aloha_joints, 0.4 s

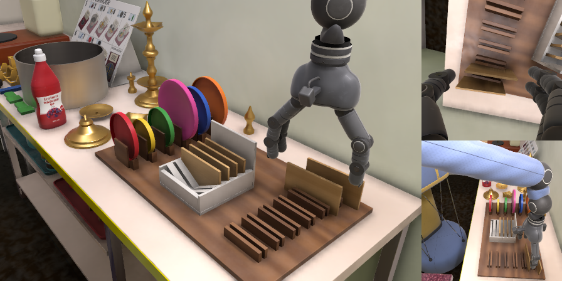R joints 112 18 -126 86 -63 23 27, 871 -94 110, -1 0 -100, -64 76 0, 129, tips 0 -77 177, 15 75 178, -15 75 178. Torso joints 556. Camera 581 -655 471, 16 87 -47, 98 -18 0
[1.954, 0.312, -2.206, 1.498, -1.091, 0.396, 0.465, 0.85, 0.000, -0.077, 0.177, 0.015, 0.075, 0.178, -0.015, 0.075, 0.178, 0.556]

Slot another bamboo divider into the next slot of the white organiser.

[1.946, 0.310, -2.206, 1.494, -1.089, 0.394, 0.464, 0.85, 0.000, -0.078, 0.177, 0.015, 0.075, 0.178, -0.015, 0.075, 0.178, 0.556]
